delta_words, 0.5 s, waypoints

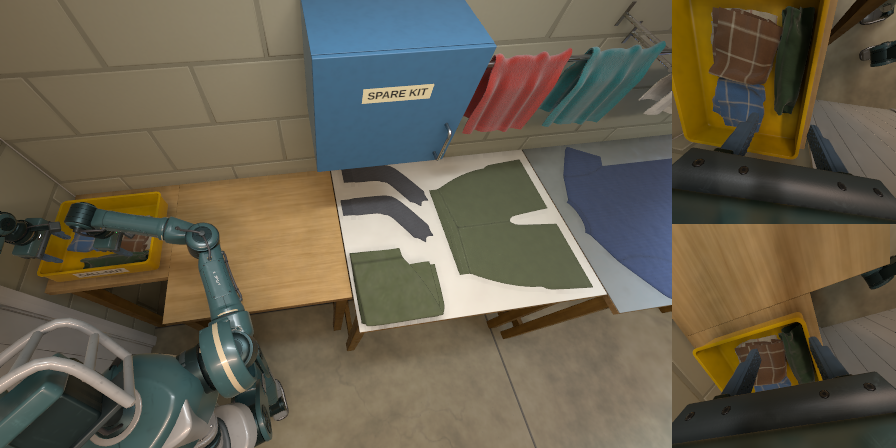R -647 896 426, -2 99 13, 3 13 -99, 68. L -855 896 401, -1 99 12, 3 12 -99, 68. Base. Camera 1080, 2 87 49, 100 -2 0

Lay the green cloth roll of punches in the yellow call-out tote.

R right 85 up 35 near 24 tipaway 0 open 21 L right 55 up 41 near 36 tipaway 0 open 21 B500500500
